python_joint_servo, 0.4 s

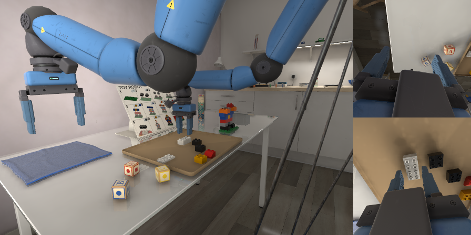R joints -12 21 71 0 -91 93, 548 -115 58, -1 -1 -100, -99 -15 1, 41. L joints 20 19 96 0 -115 -20, 509 373 182, 0 0 -100, 0 -100 0, 94. Torso joints 714. Base. Camera -17 484 276, 70 -69 -19, -70 -71 -3
right.servo_j([-0.213, 0.359, 1.232, -0.005, -1.597, 1.631])
right.gripper.move(0.041)
left.servo_j([0.351, 0.329, 1.672, -0.001, -2.002, -0.351])
left.gripper.move(0.094)
torso.move(0.714)
base.move(0.000, 0.000, 0.000)

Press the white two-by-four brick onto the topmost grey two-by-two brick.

right.servo_j([-0.218, 0.361, 1.208, -0.001, -1.570, 1.636])
